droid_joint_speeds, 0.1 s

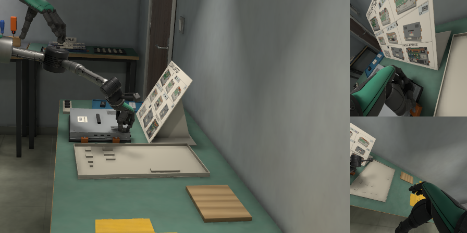R joints 7 136 40 108 121 -73 43, 438 -196 443, 0 0 -100, 100 0 0, 96, tips 15 -12 123, 21 106 124, 4 106 125, -13 107 122, -28 104 102. L joints 89 26 -90 67 49 -97 111, 640 222 41, 0 0 -100, -35 -94 0, 9, tips 18 -29 106, 18 -64 108, 6 -44 69, -10 -40 62, -21 -39 56. Torso joints 214. Base. Camera 907 -1663 658, -4 96 -27, 99 6 8

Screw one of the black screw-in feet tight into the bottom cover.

[0.01, 0.00, 0.00, 0.00, 0.00, 0.00, 0.00, 0.00, 0.000, 0.000, 0.000, 0.000, 0.000, 0.000, 0.000, 0.000, 0.000, 0.000, 0.000, 0.000, 0.000, 0.000, 0.000, -0.02, 0.77, -0.01, 0.87, -0.17, 1.17, -1.57, 1.00, 0.000, 0.000, 0.000, 0.000, 0.000, 0.000, 0.000, 0.000, -0.019, 0.001, 0.000, -0.017, 0.000, 0.000, 0.000, -0.001, 0.000, 0.000, 0.00]
